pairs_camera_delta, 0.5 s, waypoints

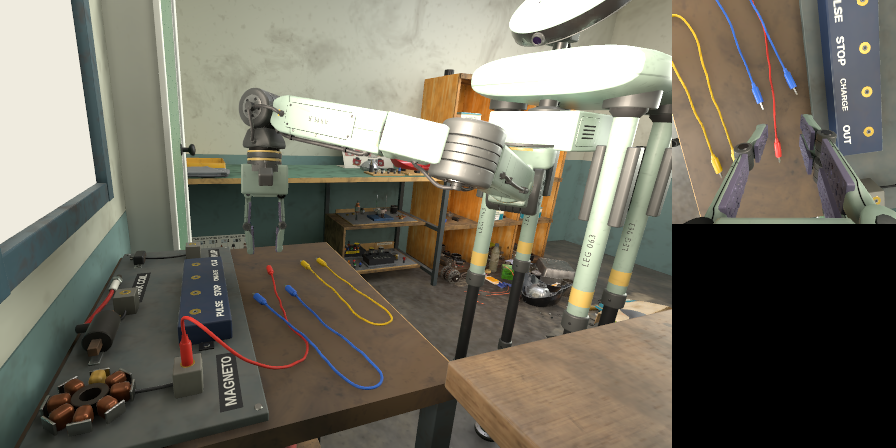R -137 35 670, -2 99 13, -98 1 -22, 40. Base. Camera 310, 5 -96 -27

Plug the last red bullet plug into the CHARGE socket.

position x=+1 y=+24 z=+51 rotation rx=+12.9 ry=-6.8 rz=+1.5 | base forward=+0 left=+0 turn_left=+0.0
